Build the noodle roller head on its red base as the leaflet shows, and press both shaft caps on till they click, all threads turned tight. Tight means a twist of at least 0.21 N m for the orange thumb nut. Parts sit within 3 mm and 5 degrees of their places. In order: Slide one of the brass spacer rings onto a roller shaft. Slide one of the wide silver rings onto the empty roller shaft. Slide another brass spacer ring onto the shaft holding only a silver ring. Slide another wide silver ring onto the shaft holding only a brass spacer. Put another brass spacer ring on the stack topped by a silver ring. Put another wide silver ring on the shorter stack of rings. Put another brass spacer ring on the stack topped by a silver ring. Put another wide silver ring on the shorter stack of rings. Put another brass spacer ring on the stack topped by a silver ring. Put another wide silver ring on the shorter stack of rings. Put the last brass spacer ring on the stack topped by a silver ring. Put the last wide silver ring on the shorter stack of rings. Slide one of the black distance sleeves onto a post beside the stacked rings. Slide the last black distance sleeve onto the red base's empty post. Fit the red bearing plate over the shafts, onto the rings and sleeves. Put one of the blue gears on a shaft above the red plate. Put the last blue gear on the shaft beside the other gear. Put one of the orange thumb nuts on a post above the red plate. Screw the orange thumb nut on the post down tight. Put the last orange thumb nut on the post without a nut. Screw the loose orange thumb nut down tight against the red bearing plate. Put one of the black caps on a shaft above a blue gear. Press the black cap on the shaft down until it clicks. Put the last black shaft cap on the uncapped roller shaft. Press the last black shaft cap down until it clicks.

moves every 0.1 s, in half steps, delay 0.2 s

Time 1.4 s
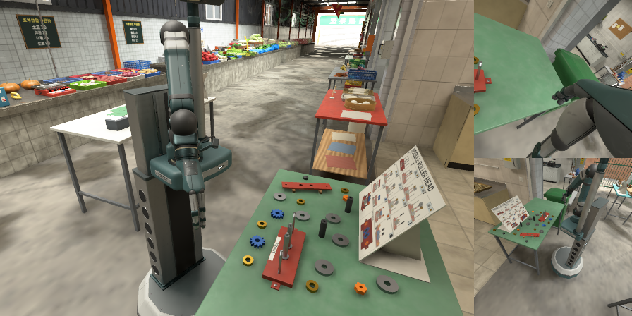C526 R474609386501600500521500402096t515488623i524605624m506606625e447506484

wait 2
Ri501500500
Ri502500500m501500500
Rm502500500
Rm502500500
hold
Ri501500500
hold
Rt500501500i500499500m500499500
R512502502500496500500t500511501i500485501m500488500
R531506507500490500500t500512501i500485501
R558510516500482500500t500515501i500487500m500488500
R583514527500474500500t500513500i500489500m500488500
R597516537500470500500t500512500i500488500m500488500
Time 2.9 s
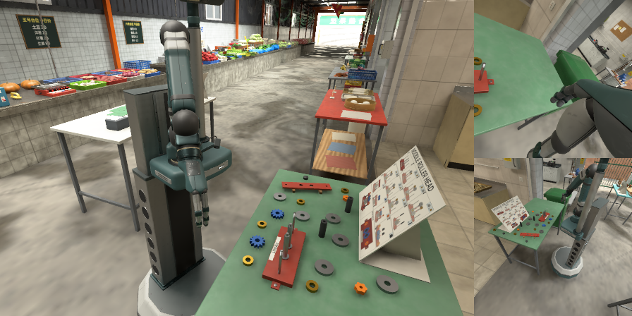C526 R478610387501600500526500403080t515499624i524591625m506596625e447506482

R604518546500468500500t500512500i500488500m500488500
R606520555500466498500t500510500i500495500m500488500
R605520561500466498500t500503500i500496500m500495500
R602520568500466498500t500502500m500495500
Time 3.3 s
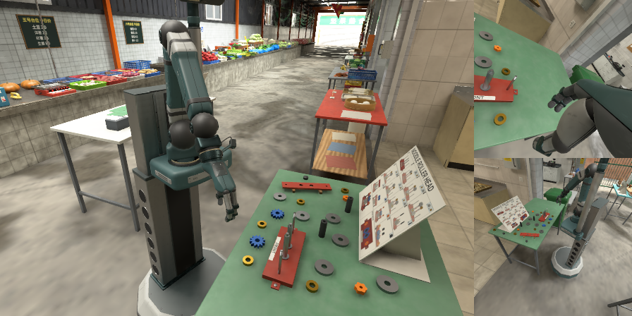C526 R497614395500600500547500412051t515513624i524578625m506581625e449506479

R597520574500466498500t500499500i500499500m500499500
R591520581500466498500t500506499i500497499m500496499
R588520586502466498500t500501500i500499500m500499500
R586520590502468498500t500506499i500497499m500496499
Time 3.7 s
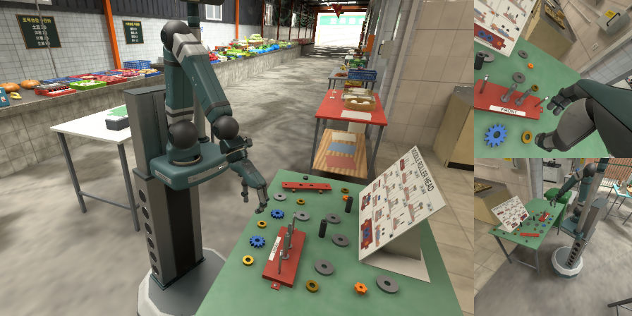C526 R517618408500600499567500426044t515516624i524576625m506576625e452506475

R584520592502468498500t500500501i500501500m500501500
R582520591500468498500
R582522591500468498500
R573536584500472498500t500499500
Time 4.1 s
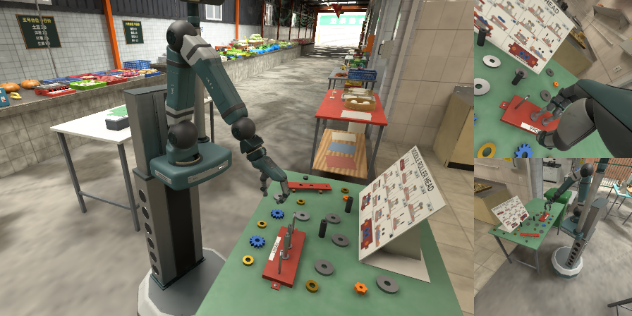C526 R533622425499600500583500444039t515520624i524574625m506573625e458506473

R559554569502478500500
R538558547502486500500
R520552526
R508534514500498498500
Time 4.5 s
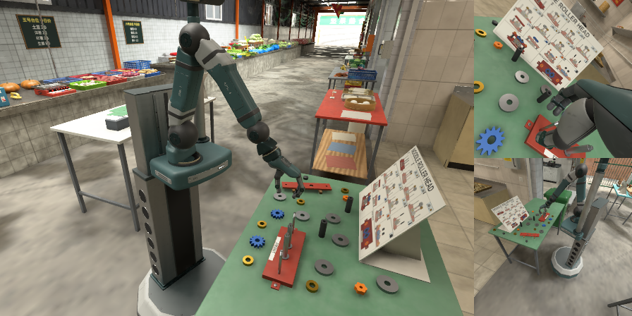C526 R547631439499600500592501460041t515519625i524575625m506575625e471509469

hold
hold
hold
hold
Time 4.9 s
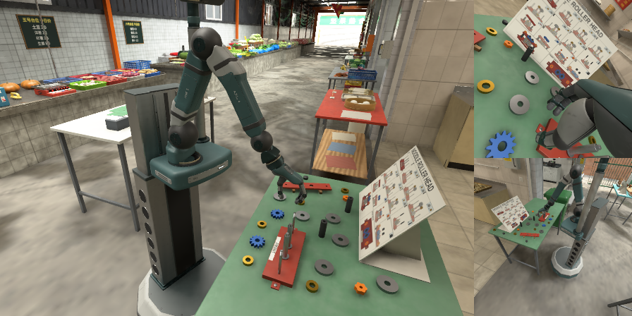C526 R548637441500600500592500462041t515518625i524575625m506575625e475511468

R500498500
R500488500e500488500
R500474500e502474500
R500462500e502462498
R500454500e498456502
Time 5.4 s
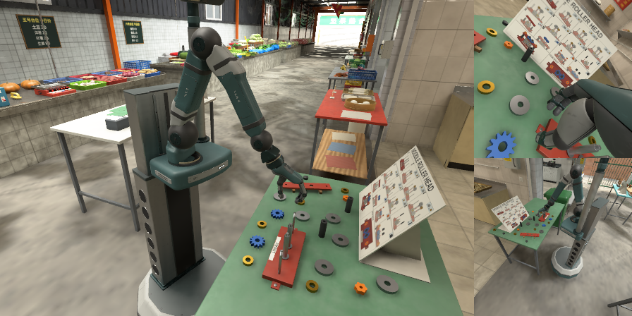C526 R548635441500600500592500461041t515518625i524575625m506575625e475508468

R500446500e489452504
R498450500e491456503
R500454500e496458501
R500462500e502460498
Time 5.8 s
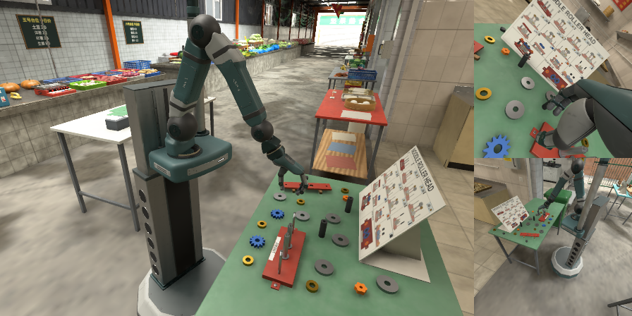C526 R548624441500600500592500461041t515518625i524575625m506575625e474498469

R500460500e502460498
R500458500e500458500
R500456500e500458500
R500458500e500458500
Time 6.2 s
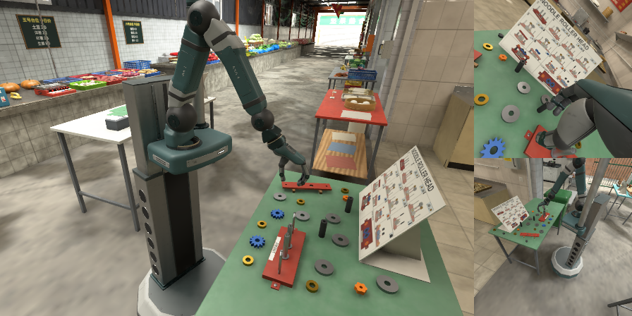C526 R548616441500600500592500461041t515518625i524575625m506575625e474490469

R500460500e500458500
R500460500e502460498
R500460500e502458498
R500458500e502458500
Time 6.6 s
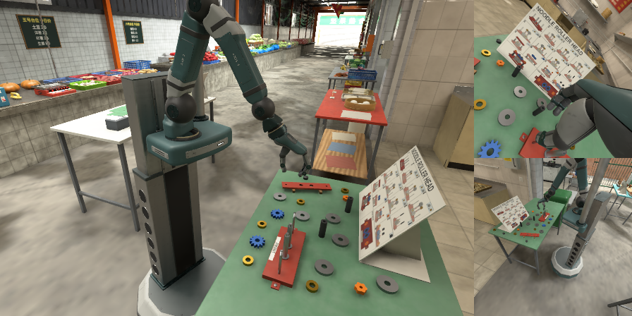C526 R548607441500600500592500461041t515518625i524575625m506575625e474481468

R500458500e500458500
R500462500e502460498
R500470500e511464496
R500482500e511474496
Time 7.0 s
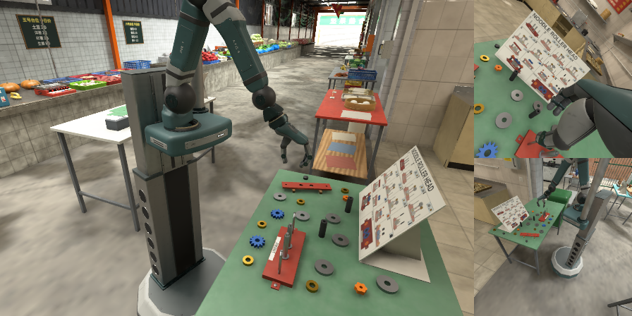C526 R548598441500600500592500461041t515518625i524575625m506575625e474472468

hold
hold
hold
hold
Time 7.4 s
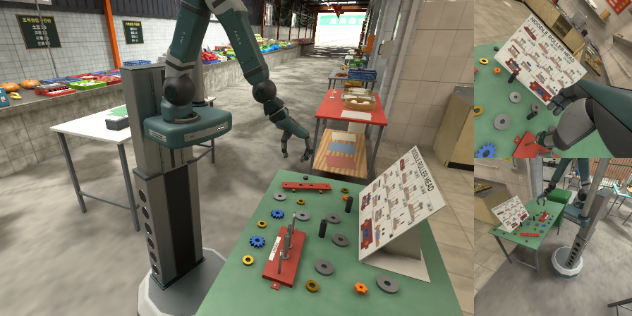C526 R548595441500600500592500461041t515518625i524575625m506575625e476469468

hold
R514508511500496500500
R530518524500492500500
R552532539500486500500
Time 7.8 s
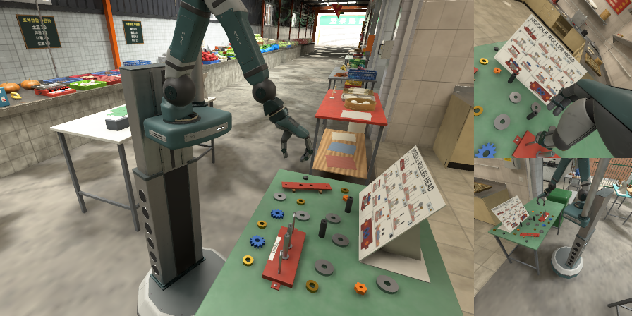C526 R548595441500600500592500461041t515518625i524575625m506575625e475469468

R568540550500482500500
R579546558500480500500
R582548563500482498500
R582548565500482498500
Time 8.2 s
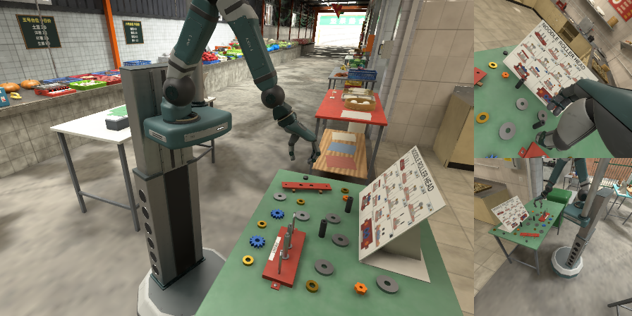C526 R560602450499600500596501472041t515518625i524575625m506575625e490475468

R582548565500482498500
R582548567500484498500
R582548567500486498500
R582548565500486498500
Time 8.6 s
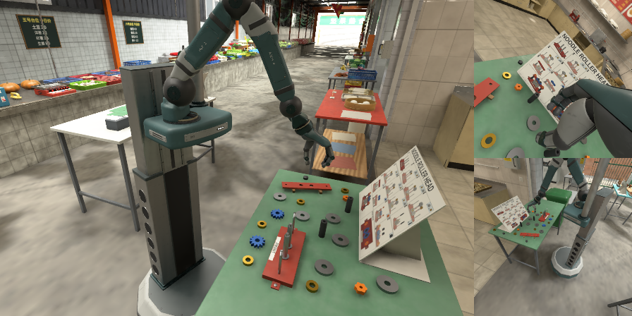C526 R577613463499600500599501485041t515518625i524575625m506575625e506486471

R582548565500486498500
R582548565500488498500
R580548565500488498500
R580548565500488498500
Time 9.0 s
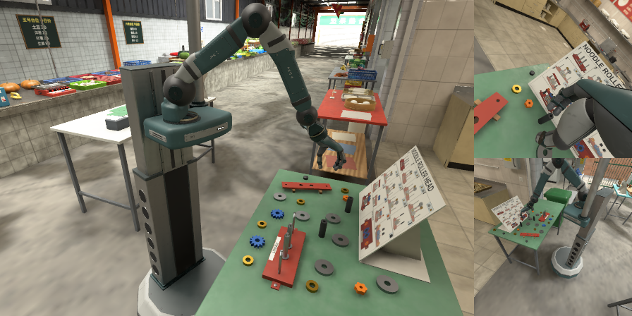C526 R595623476499600500600501495041t515518625i524575625m506575625e518499476

R580548563500490498500
R579546560500490498500
R572540555500492498500
R554530542500494498500
